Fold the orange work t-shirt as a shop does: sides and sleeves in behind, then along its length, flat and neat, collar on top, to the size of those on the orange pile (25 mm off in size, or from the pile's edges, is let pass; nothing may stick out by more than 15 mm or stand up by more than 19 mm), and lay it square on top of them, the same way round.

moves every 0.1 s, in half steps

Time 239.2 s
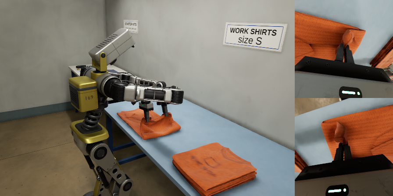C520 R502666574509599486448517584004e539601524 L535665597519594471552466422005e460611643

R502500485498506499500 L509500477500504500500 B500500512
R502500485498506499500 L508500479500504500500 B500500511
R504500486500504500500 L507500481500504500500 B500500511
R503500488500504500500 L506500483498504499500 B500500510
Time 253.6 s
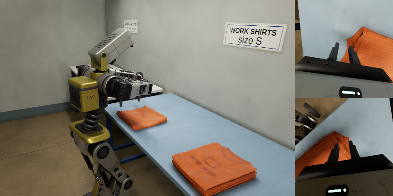C520 R448667652491598518490481598030e498610585 L481667681493599511561512421030e413605674

R504492474492530501500 L492490494498490496500
R503490472493530503500 L492490494498490496500
R504490471493530503500 L492492494497490498500
R505492469494530501500 L492492494498490499500
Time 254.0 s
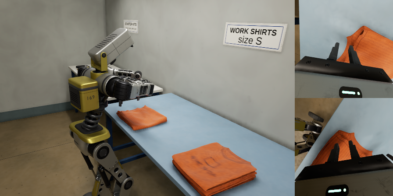C520 R449665646494599515513486598030e501610584 L479665680495600508567509426030e410605675

R505494469494532501500 L493492493498490499500
R505494469493532503500 L493494493497490498500
R504494471493530503500 L492494494497490498500
R504496471492530501500 L492496494497490498500
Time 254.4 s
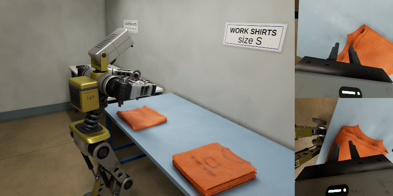C520 R450664639496599512536491593030e504611582 L477664678496600506572507431030e407604676

R503496472492530501500 L494496495497490498500
R504496474493532503500 L494496495497490498500
R505498476493532503500 L495498494497490498500
R504500478493530503500 L495500494497490498500e489496502
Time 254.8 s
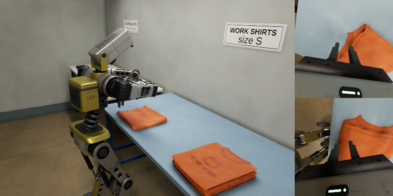C520 R451663633496600507558496582030e506612581 L476663677498600504578504437030e405604676

R501500481494530501500 L495500494498490499500e489494502
R503500482497532500500 L494500495501490498500
R503500482498532499500 L496500495500492500500
R503500482498530499500 L496500495498492499500
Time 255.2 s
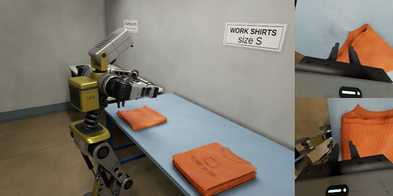C520 R451663629497600506575498566030e508613579 L475663676498600503582503443030e403604676

R502500484497530500500 L496500495498492499500
R502500484497532500500 L495500496500492500500
R502500484497532500500 L496500495500492500500
R503500485497530500500e502514494 L495500494498492499500
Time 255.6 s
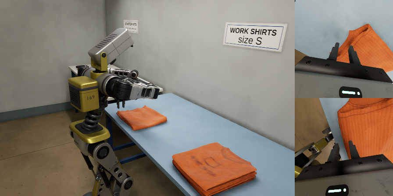C520 R452663626498600504589500546030e509614578 L474663675499600502585502448030e402604676

R502500484498530499500 L496500495498490499500
R502500484498532499500 L496500495500490500500
R502500487497532500500 L496500495500492500500
R502500487497530500500 L496500495498492499500
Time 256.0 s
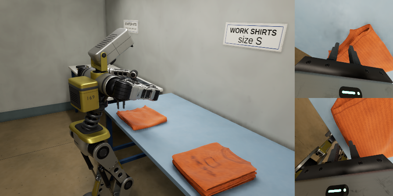C520 R452663622499600503597500523030e509617577 L473663674499600502589501454030e401604676

R502500487498530499500 L496500495498492499500
R502500487498532499500 L496500495500492500500
R502500487497532500500 L496500495500490500500
R501500488497530500500e504498498 L496500495498490499500
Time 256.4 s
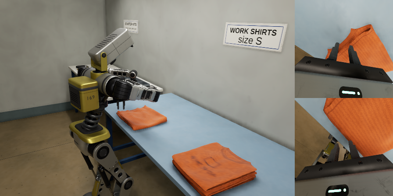C520 R453663619500600502600500499030e510618576 L472663672500600501592501460030e400605676

R500500490499530502500e511486498 L498500496498492499500
R503500490499532502500e508490499 L498500496500492500500
R503500490497532500500 L499500494500492500500
R501500491498528499500 L498500496500492500500
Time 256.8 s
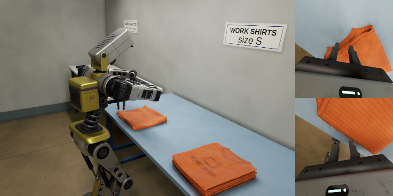C520 R453663617500600500597500476030e511617575 L472663671500600501594500466030e400605676

R501500496498518499500
hold
hold
hold
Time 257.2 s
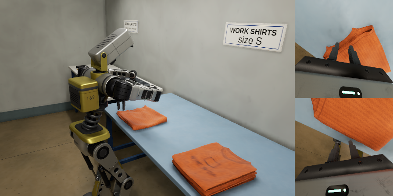C520 R453663617500600500595500468030e511617575 L471663671500600501595500468030e399605676

R500504507500504500510 L506504499500504500510
R499508514502510501500 L511506498500510500500
R500510520502514501500 L514508498500514500500
R500510524500516500500 L516510499500516500500
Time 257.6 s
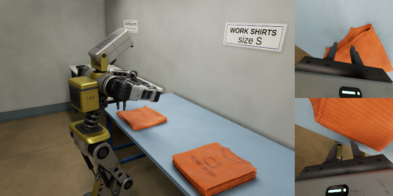C520 R453664619500600500592500462040e510618576 L473664671500600501592500462040e401606676

R500510527500518500500 L517512500500518500500
R501510530502518501500 L518512498502520501500
R501512533502520501500 L521512498502520501500
R501514533502522501500 L521512498502522501500
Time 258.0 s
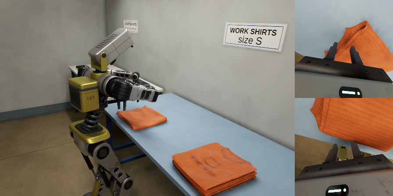C520 R453667626499600501586501449040e507619578 L477667671499600501586501449040e406607675

R503514534502522501500 L521514498499522502500
R501514536502522501500 L524514498499522502500
R501514536502522501500 L524514498502522501500e526498494
R501514536502524501500 L521514498503524500500
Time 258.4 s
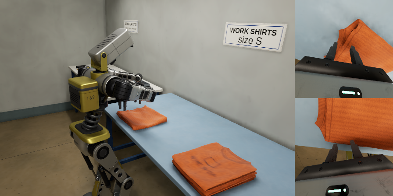C520 R454670633499600501576502435040e503620580 L482670670498600501576502435040e412607674

R500512534502522501500 L523512499500524500500
R501512533502522501500 L523514499500522500500
R501512533502520501500 L521512498502520501500
R502512531502520501500 L518512498502520501500
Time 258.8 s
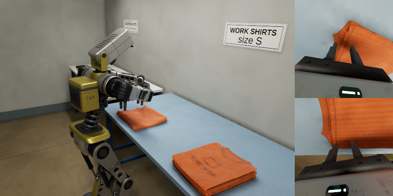C520 R454673641498600502564503423040e499620582 L487673670498600502564503423040e417608673

R500512527502518501500 L518510498500518500500
R500510524502516501500 L516510499500516500500
R501508523502514501500 L514508498502514501500
R502508518503512500500 L513508499502512501500
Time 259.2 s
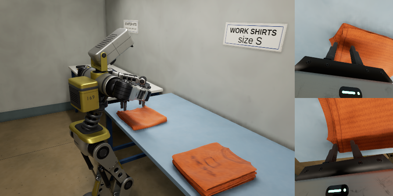C520 R454675646497600503554504416040e495620584 L491675670498600503553504416040e421609671

R500504510501508498500
R500502503500502500500
hold
R500500500
